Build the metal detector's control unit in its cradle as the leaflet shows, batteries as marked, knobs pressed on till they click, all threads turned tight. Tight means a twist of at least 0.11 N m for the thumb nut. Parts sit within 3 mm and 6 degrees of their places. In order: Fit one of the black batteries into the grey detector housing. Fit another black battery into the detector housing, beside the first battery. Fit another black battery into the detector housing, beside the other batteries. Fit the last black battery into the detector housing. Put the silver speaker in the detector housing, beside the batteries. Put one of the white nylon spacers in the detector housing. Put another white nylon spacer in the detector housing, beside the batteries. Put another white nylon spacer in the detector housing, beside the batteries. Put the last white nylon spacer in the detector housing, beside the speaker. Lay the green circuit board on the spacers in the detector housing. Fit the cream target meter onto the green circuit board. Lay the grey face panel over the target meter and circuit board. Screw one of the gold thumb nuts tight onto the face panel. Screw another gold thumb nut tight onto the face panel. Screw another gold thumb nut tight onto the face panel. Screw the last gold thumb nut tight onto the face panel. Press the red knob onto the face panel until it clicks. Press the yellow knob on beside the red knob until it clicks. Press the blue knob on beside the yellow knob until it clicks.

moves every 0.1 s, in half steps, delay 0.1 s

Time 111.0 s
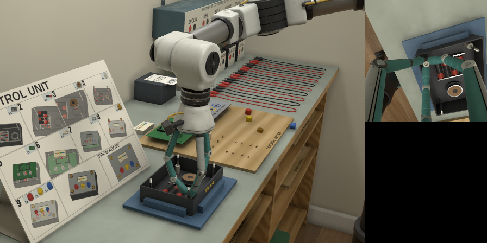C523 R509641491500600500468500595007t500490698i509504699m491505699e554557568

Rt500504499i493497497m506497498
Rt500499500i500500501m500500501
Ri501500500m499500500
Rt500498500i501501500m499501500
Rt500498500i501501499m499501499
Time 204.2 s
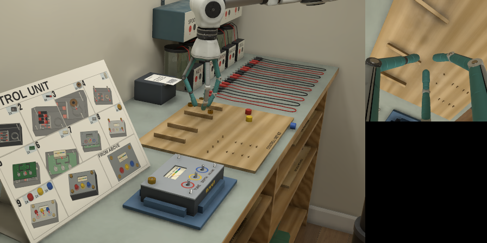C523 R522635615500600500593500462029t500479700i518511700m482510699e605548645

R547522648
R540520621502498499500
R529512584501498502500
R516506546
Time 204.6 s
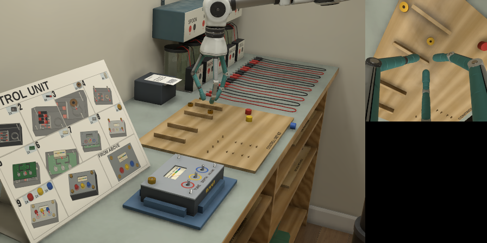C523 R529639639500600500593500463029t500479700i518511700m482510699e616549649

R507500519
hold
hold
R501496497502500499500
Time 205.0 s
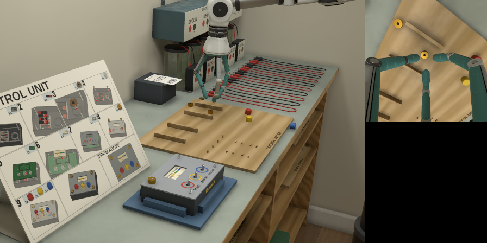C523 R531640646499600500593501464029t500479700i518511700m482510699e619549650

hold
hold
R498522496
R496548496
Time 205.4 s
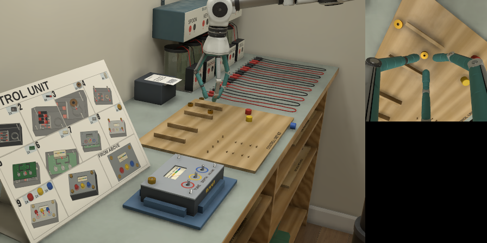C523 R531640646500600500593500464029t500479700i518511700m482510699e618549650

R496566496
R496564496
R500542496
R501522497e494506496
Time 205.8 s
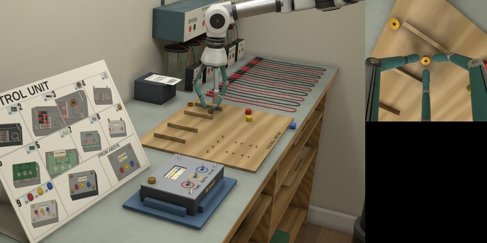C523 R530650645500600500593500464029t500479700i518511700m482510699e616553649

hold
Rt500504500i497498500m502499500
Rt500506500i495497500m504498500
Rt500506500m504498500
